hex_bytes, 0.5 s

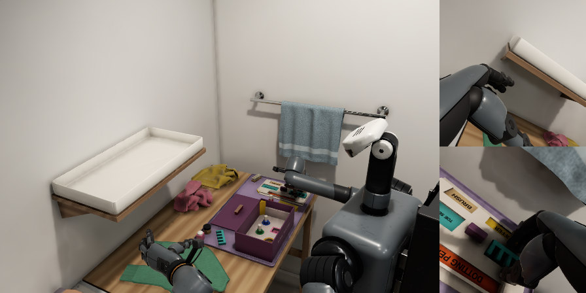R 322 945 1449, 0 100 0, 50 -1 87, 35, tips 16 21 124, 26 72 125, 6 72 124, -13 41 62. L -166 663 799, 9 28 95, 99 10 -12, 96, tips 17 13 122, 29 -106 123, 6 -107 125, -18 -107 121. Base. Camera 974, -2 43 90, 100 4 0

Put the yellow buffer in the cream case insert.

7FE7E87A77D583880EA4B7FF83D7F97FB7E98008008008008007FE810800800800800800800000800800800800800800800800800800800800800800800
